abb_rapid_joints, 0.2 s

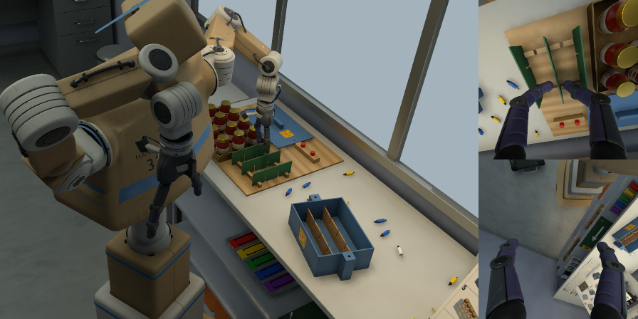R joints 153 31 -105 118 -84 56 83, 266 -221 510, 0 0 -100, 0 100 0, 126, tips 0 -74 146, 0 74 147. L joints 85 124 -119 112 -57 -9 35, 37 583 127, 0 0 -100, -79 62 0, 16, tips 0 17 146, 0 -16 146. Torso joints 650. Base. Camera 741 -852 1222, -39 71 -59, 85 53 7
T_ROB_R: MoveAbsJ [152.8,31.0,-104.6,117.6,-83.6,55.9,82.7], vmax, fine, tool0;
T_ROB_R: g_MoveTo 126.1;
T_ROB_R: Set_thumb [0.0,-74.4,146.1];
T_ROB_R: Set_index [0.0,73.6,146.7];
T_ROB_L: MoveAbsJ [84.6,124.4,-119.1,111.5,-57.0,-8.7,35.5], vmax, fine, tool0;
T_ROB_L: g_MoveTo 15.5;
T_ROB_L: Set_thumb [0.0,16.6,146.1];
T_ROB_L: Set_index [0.0,-15.5,146.3];
Set_torso [649.7];
Set_base [0.0,0.0,0.0];

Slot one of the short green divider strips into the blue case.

T_ROB_L: MoveAbsJ [84.7,127.2,-120.6,106.6,-55.4,-6.0,37.6], vmax, fine, tool0;
T_ROB_L: g_MoveTo 15.7;
T_ROB_L: Set_thumb [0.0,16.1,146.1];
T_ROB_L: Set_index [0.0,-15.6,146.3];
Set_base [0.1,0.0,0.0];
